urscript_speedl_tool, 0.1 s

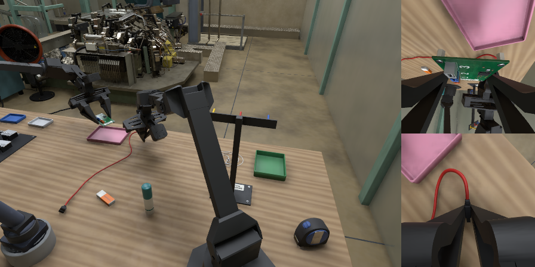R -208 536 793, -21 95 24, 79 2 61, 6. L -351 466 814, 56 68 -47, 62 3 79, 49. Camera 566, 1 54 84, 100 -1 0

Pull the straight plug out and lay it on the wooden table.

speedl(in_tool([-0.015, 0.004, 0.032, -0.02, -0.06, 0.00]), a=5) # right
rq_move(255) # right
speedl(in_tool([0.000, 0.000, 0.000, 0.00, 0.00, 0.00]), a=5) # left
rq_move(104) # left
